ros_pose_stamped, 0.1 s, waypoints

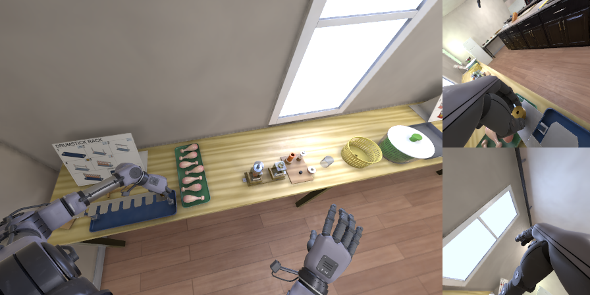R 447 -165 519, 89 -5 -45, 45 1 89, 96, tips 15 -12 123, 26 105 124, 5 106 125, -16 106 122, -40 102 103. L 274 432 195, 1 1 -100, -40 92 0, 18, tips 15 -31 124, 22 -65 125, 5 -62 124, -12 -43 55, -28 -41 51. Base. Camera 218 38 1043, 45 30 -84, 55 -83 0
right_pose: {position: {x: 0.4468, y: -0.1649, z: 0.5189}, orientation: {x: 0.611, y: 0.595, z: 0.353, w: 0.386}}
right_gripper: {position: 0.0960}
right_thumb: {thumb_x: 0.0150, thumb_y: -0.0121, thumb_z: 0.1231}
right_index: {index_x: 0.0259, index_y: 0.1054, index_z: 0.1244}
right_middle: {middle_x: 0.0050, middle_y: 0.1064, middle_z: 0.1253}
right_ring: {ring_x: -0.0161, ring_y: 0.1062, ring_z: 0.1217}
right_little: {little_x: -0.0397, little_y: 0.1020, little_z: 0.1032}
left_pose: {position: {x: 0.2741, y: 0.4321, z: 0.1951}, orientation: {x: -0.203, y: 0.979, z: 0.003, w: 0.004}}
left_gripper: {position: 0.0176}
left_thumb: {thumb_x: 0.0146, thumb_y: -0.0310, thumb_z: 0.1242}
left_index: {index_x: 0.0221, index_y: -0.0651, index_z: 0.1253}
left_middle: {middle_x: 0.0050, middle_y: -0.0621, middle_z: 0.1242}
left_ring: {ring_x: -0.0118, ring_y: -0.0431, ring_z: 0.0554}
left_little: {little_x: -0.0278, little_y: -0.0406, little_z: 0.0507}
base: {forward: 0.0000, left: 0.0000, turn_left: 0.000}

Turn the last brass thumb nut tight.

right_pose: {position: {x: 0.4469, y: -0.1652, z: 0.5189}, orientation: {x: 0.611, y: 0.595, z: 0.353, w: 0.385}}
right_ring: {ring_x: -0.0161, ring_y: 0.1062, ring_z: 0.1218}
left_pose: {position: {x: 0.2735, y: 0.4323, z: 0.1949}, orientation: {x: 0.125, y: 0.992, z: -0.002, w: -0.003}}
left_gripper: {position: 0.0033}
left_thumb: {thumb_x: 0.0176, thumb_y: -0.0569, thumb_z: 0.1142}
left_index: {index_x: 0.0211, index_y: -0.0489, index_z: 0.1199}
left_middle: {middle_x: 0.0050, middle_y: -0.0519, middle_z: 0.1200}
left_ring: {ring_x: -0.0116, ring_y: -0.0423, ring_z: 0.0561}
left_little: {little_x: -0.0274, little_y: -0.0399, little_z: 0.0512}
base: {forward: 0.0002, left: 0.0000, turn_left: 0.000}
